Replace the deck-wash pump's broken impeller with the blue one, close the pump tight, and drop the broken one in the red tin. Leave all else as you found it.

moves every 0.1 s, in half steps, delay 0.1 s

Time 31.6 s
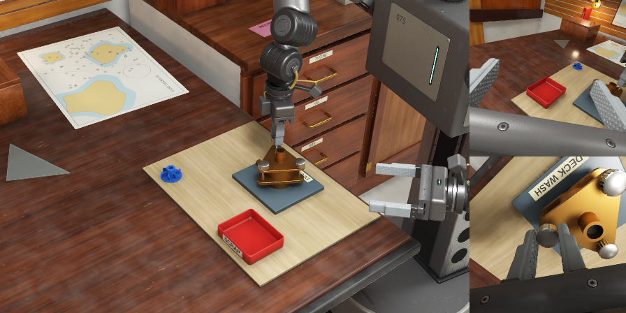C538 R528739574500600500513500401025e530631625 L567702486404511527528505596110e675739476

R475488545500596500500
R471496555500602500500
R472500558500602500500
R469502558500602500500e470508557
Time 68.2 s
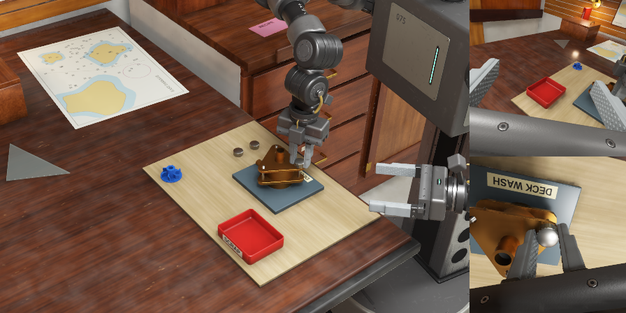C538 R541744556500600500587500451024e525655612 L567702486404511527528505596110e675739476

R500500500500404500500e511476499
R500500500499386501500
R500500500499384501500
R501500501500384500500e517472496
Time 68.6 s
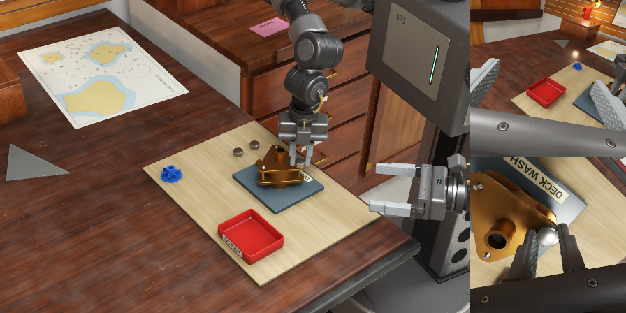C538 R541744556500600500600500505024e527652612 L567702486404511527528505596110e675739476

R501500501500386500500
R501500501499384501500
R501500501499384501500e521472495
R501500501500382500500
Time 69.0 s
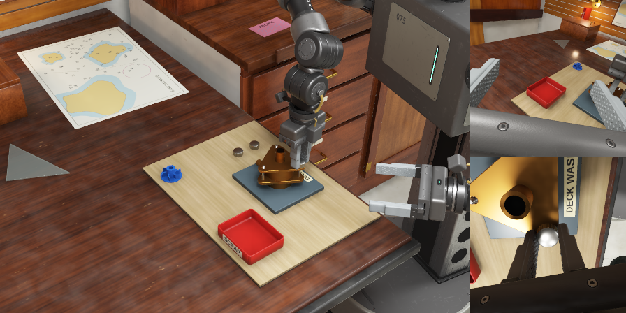C538 R541744555500600500561500579024e530646611 L567702486404511527528505596110e675739476

R501500501500382500500
R501500501499384501500
R501500501499386501500e511488497
R501500501500384500500e500500500
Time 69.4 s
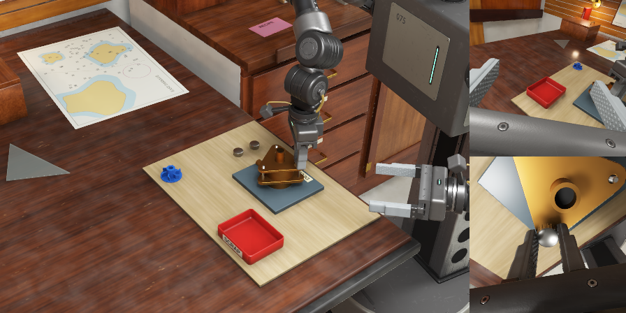C538 R541744555500600500479500598024e535641610 L567702486404511527528505596110e675739476

R501500501500384500500
R501500501500384500500e500500500
R501500501500386500500e497504500
R501500501500384500500e499502501
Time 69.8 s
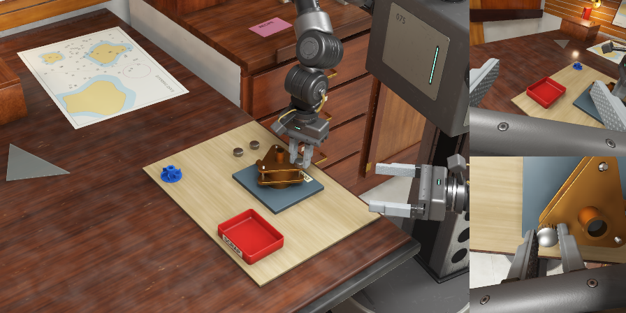C538 R541744555500600500412500547024e535640610 L567702486404511527528505596110e675739476

R501500501500382500500e496504502
R501500501500384500500
R501500501500384500500e499500501
R501500501499384501500e494504503
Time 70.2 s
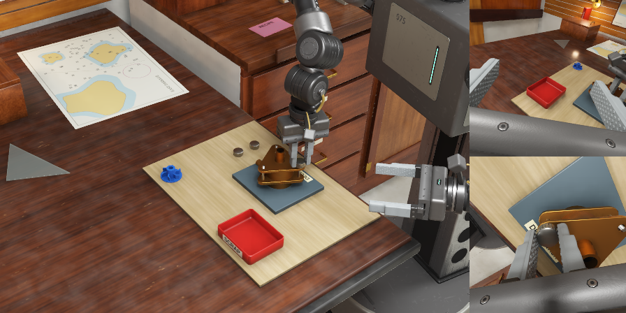C538 R541744555500600500407500463024e535640610 L567702486404511527528505596110e675739476

R500500503500384500500e497500503
R500500503500382500500e499500501
R500500503500384500500
R501500501500384500500
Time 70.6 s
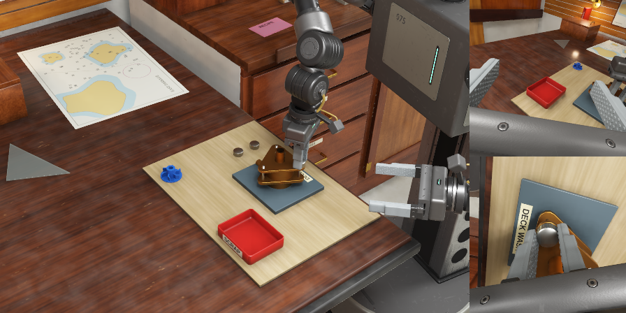C538 R541744555500600500467500405024e535640610 L567702486404511527528505596110e675739476

R501500501500400500511
R501500501500480500500
R500500500500568500500
R497500500500612500500
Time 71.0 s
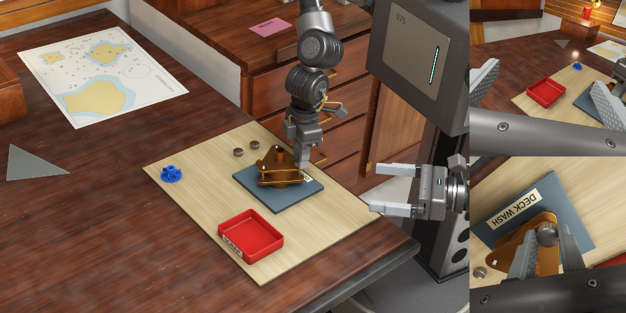C538 R541744555500600500524500403031e538638609 L567702486404511527528505596110e675739476

R499500501500620500500
R500500500500618500500
R500500500500618500500
R500500500500618500500
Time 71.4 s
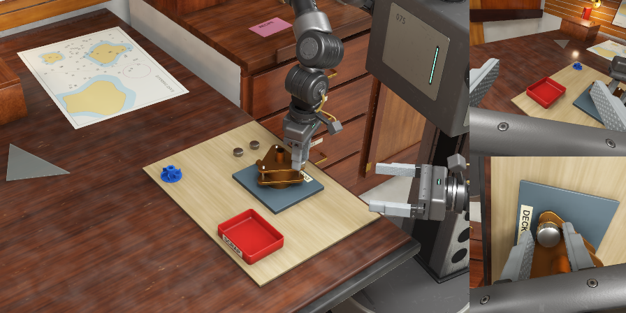C538 R541744556500600500442500419035e532644611 L567702486404511527528505596110e675739476

R499498501500618500500
R500500500500620500500
R500500500501618499500
R500500500500618500500
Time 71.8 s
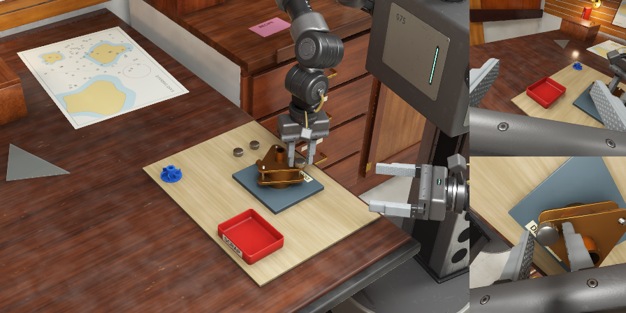C538 R541744556500600500400500493035e528650612 L567702486404511527528505596110e675739476

R500500500500620500500
R501500501500618500500e494512500
R499500501500618500500e500500500
R501500501500618500500e504492498
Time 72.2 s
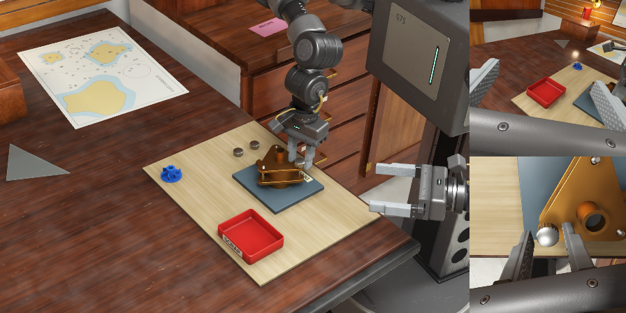C538 R541744556500600500432500573035e525655612 L567702486404511527528505596110e675739476

R501500501501618499500e501498499
R500500500501620499500e501498499
R500500500500618500500e500502500
R500500500500618500500e501498501
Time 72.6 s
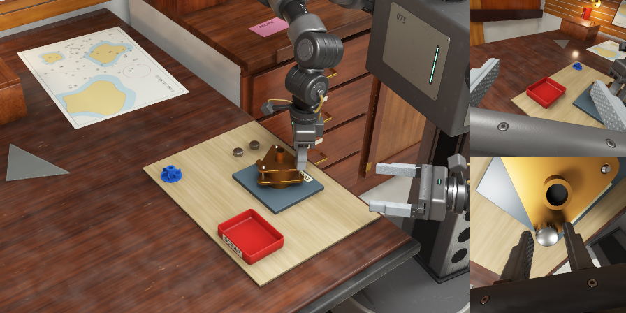C538 R541744556500600500513500599035e526654612 L567702486404511527528505596110e675739476

R500500500500620500500e500502500
R499498501501620499500e500498500
R500500500501620499500e499504499
R500500500500618500500e500500500
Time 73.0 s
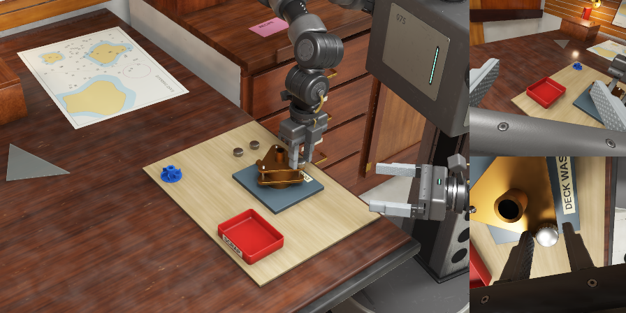C538 R541743555500600500585500553035e526654612 L567702486404511527528505596110e675739476

R501500501500620500500e499502501
R501500501500618500500
R500500500500600500480e500500500
R499500501500520500500
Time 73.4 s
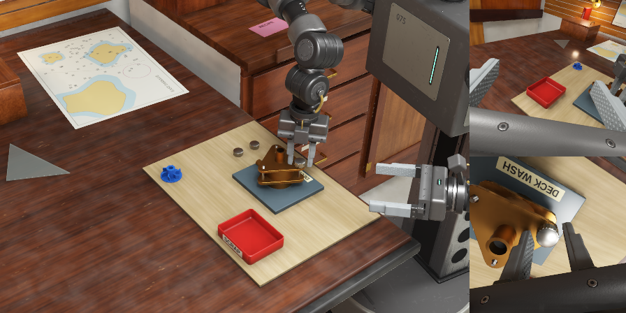C538 R541743556500600500595500468035e525656612 L567702486404511527528505596110e675739476

R500498500500434500500e513470501
R501500501500390500500
R501500501500380500500
R501500501500380500500e517472496
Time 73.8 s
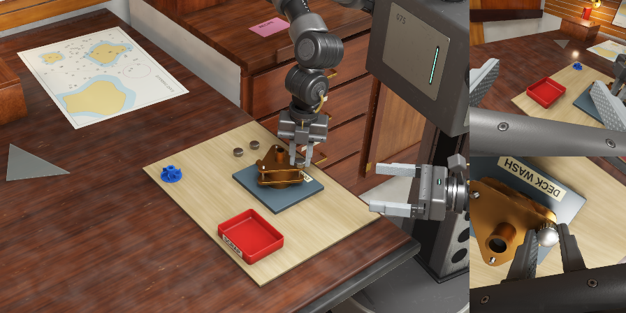C538 R541744555500600500600500493025e527651612 L567702486404511527528505596110e675739476

R501500501500380500500
R501500501500382500500
R501500501500382500500e521474495
R501500501499382501500
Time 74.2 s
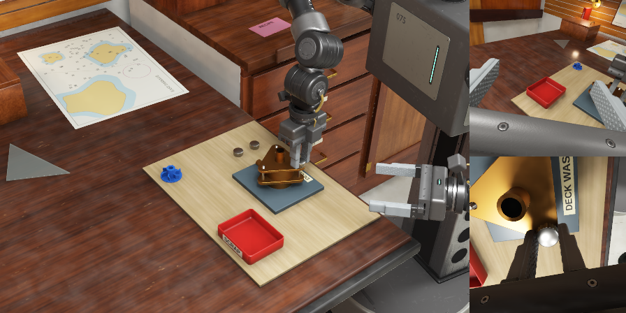C538 R541743555500600500568500574025e531645611 L567702486404511527528505596110e675739476

R501500501499382501500
R501500501499380501500e513486498
R501500501500382500500e507492498
R501500501500382500500e503498500
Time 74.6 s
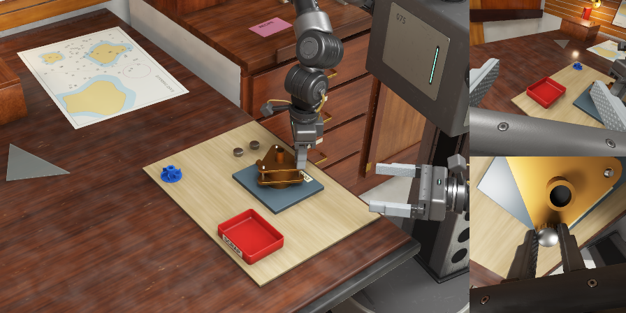C538 R541743555500600500486500599025e535641610 L567702486404511527528505596110e675739476

R501500501500380500500e499500501
R501500501500382500500e499500501
R501500501500382500500e496502502
R501500501499380501500e499502501
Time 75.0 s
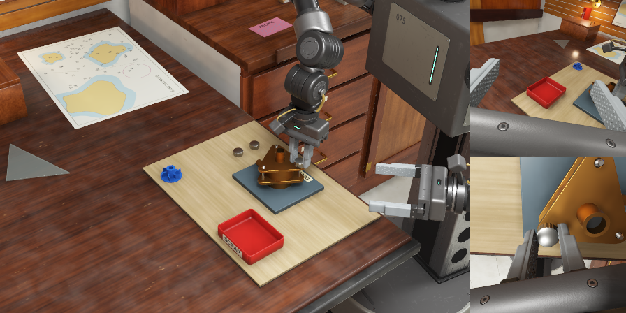C538 R541743555500600500415500552025e535640610 L567702486404511527528505596110e675739476

R501500501499382501500e501498501
R501500501500382500500e500500500
R501500501500384500500
R501500501500382500500e500500500
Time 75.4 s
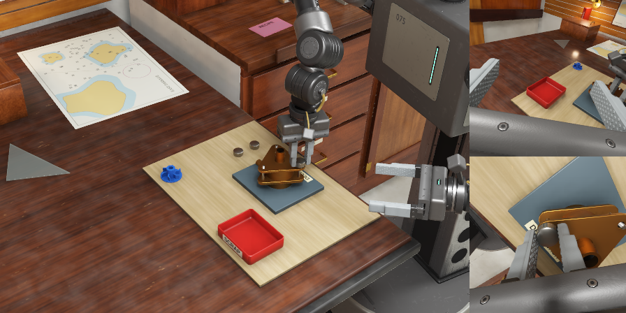C538 R541743555500600500406500466025e535640610 L567702486404511527528505596110e675739476

R501500501500382500500e493506502
R501500501500382500500e497502500
R501500501500382500500e499502501
R501500501500382500500
